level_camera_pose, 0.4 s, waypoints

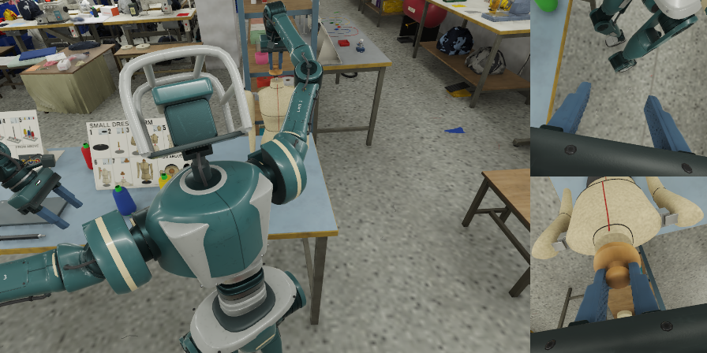R 17 447 1236, -2 97 24, -100 -1 -3, 24. L -529 552 559, 45 89 0, -1 1 -100, 62. Base. Camera 906, -3 63 77, 100 5 0
R504612559498597524400499497024 L368638390545589500499501400062 B500500500

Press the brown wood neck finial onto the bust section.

R504614559499597524400499498000
